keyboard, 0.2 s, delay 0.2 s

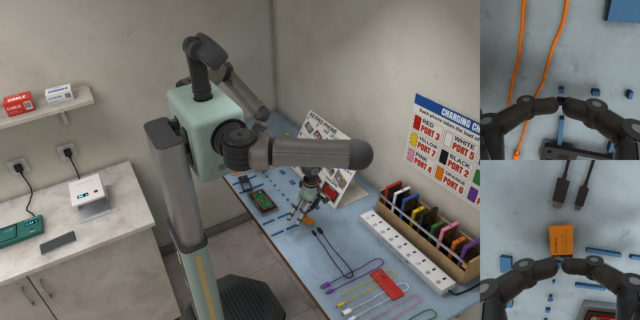R 179 1142 1167, -1 100 0, -77 -1 -64, 2, tips 0 -11 129, 23 103 129, 0 9 130, -23 103 129. L -6 1190 1541, 0 100 1, 42 1 -91, 3, tips 0 11 129, 23 -86 141, 0 -9 131, -23 -90 139. Base. Camera 2066, -6 59 81, 99 10 0

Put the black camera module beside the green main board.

L> a1 r1 s5 x2
